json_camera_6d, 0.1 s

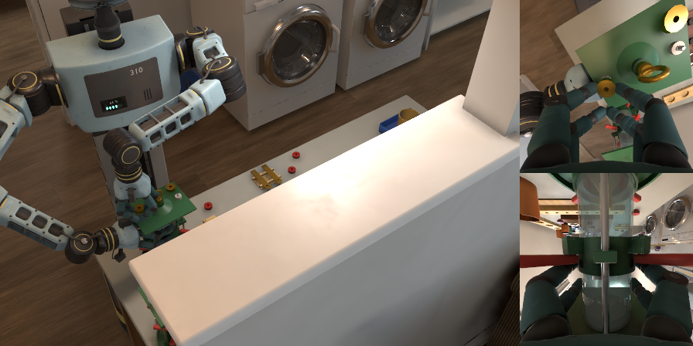R -259 133 1544, 79 -21 57, -57 -58 58, 70, tips 18 -42 131, 19 44 131, -19 40 131, -19 -39 131. L -297 99 1442, 2 70 71, 99 -12 9, 19, tips 19 17 130, 19 -18 131, -19 -7 127, -19 7 127. Base. Camera 1343, -2 -70 -71
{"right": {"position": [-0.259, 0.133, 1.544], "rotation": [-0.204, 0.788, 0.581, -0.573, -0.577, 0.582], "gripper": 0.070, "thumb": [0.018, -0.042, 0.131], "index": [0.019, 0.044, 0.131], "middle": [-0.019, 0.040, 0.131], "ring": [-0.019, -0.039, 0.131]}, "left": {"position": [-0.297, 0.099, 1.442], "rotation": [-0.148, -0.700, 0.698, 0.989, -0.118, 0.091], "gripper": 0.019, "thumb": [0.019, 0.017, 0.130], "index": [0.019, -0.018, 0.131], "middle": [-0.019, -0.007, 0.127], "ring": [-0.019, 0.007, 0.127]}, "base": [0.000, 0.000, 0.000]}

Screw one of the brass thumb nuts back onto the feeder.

{"right": {"position": [-0.259, 0.134, 1.544], "rotation": [-0.205, 0.789, 0.579, -0.573, -0.577, 0.582], "gripper": 0.055, "thumb": [0.019, -0.031, 0.131], "index": [0.021, 0.027, 0.130], "middle": [-0.017, 0.025, 0.129], "ring": [-0.017, -0.025, 0.130]}, "left": {"position": [-0.297, 0.100, 1.444], "rotation": [-0.148, -0.701, 0.698, 0.989, -0.118, 0.091], "gripper": 0.004, "thumb": [0.019, 0.011, 0.128], "index": [0.019, -0.006, 0.127], "middle": [-0.019, -0.009, 0.128], "ring": [-0.019, 0.009, 0.128]}, "base": [0.000, 0.000, 0.000]}
